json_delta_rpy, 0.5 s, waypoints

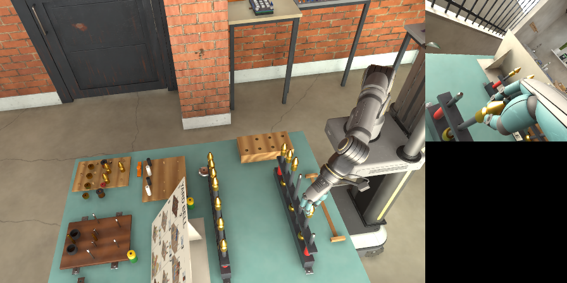R 457 425 221, 4 3 -100, 94 33 5, 4, tips 14 32 103, 21 53 106, 5 43 103. Base. Camera 765 896 1070, -5 -68 -73, -99 12 -5

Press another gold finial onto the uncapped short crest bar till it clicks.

{"arm": {"position": {"x": -0.2, "y": -1.0, "z": 2.3}, "rotation": {"roll": -0.1, "pitch": 0.2, "yaw": 0.0}, "grip": 0.03, "thumb": {"thumb_x": 1.0, "thumb_y": 0.4, "thumb_z": 0.0}, "index": {"index_x": -1.9, "index_y": -4.5, "index_z": -0.8}, "middle": {"middle_x": 0.0, "middle_y": 3.1, "middle_z": 1.1}}, "base": {"forward": 0.1, "left": 0.1, "turn_left": 0.0}}
